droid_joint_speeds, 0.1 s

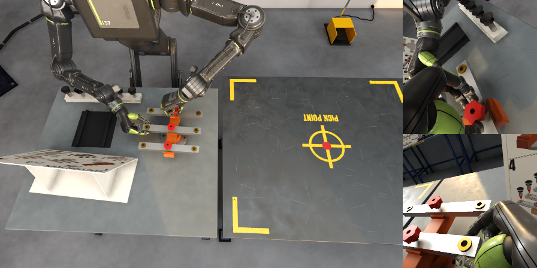R joints 22 20 -57 104 10 -37 90, 431 107 81, 2 84 -54, 100 -3 -1, 13, tips 16 26 124, 17 65 125, 6 45 63, -10 43 56, -22 42 51. L joints 82 70 -105 115 112 -48 -64, 352 220 106, 1 0 -100, 5 100 0, 25, tips 15 -26 124, 24 -67 125, 6 -65 124, -10 -40 63, -21 -39 57. Torso joints 415. Base. Camera 897 385 965, -45 -4 -89, -5 100 -3

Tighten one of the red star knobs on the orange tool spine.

[0.01, 0.01, 0.00, 0.04, 0.01, -0.04, 0.00, 1.00, 0.000, 0.000, 0.000, 0.000, 0.000, 0.000, 0.000, 0.000, 0.000, 0.000, 0.000, 0.000, 0.000, 0.000, 0.000, 0.40, -0.68, -0.34, -0.59, 0.54, -1.10, -1.72, 0.90, 0.006, -0.014, 0.000, 0.000, 0.000, 0.000, 0.000, 0.000, 0.000, 0.000, 0.000, 0.000, 0.000, 0.000, 0.000, -0.013, 0.000, 0.000, 0.00]
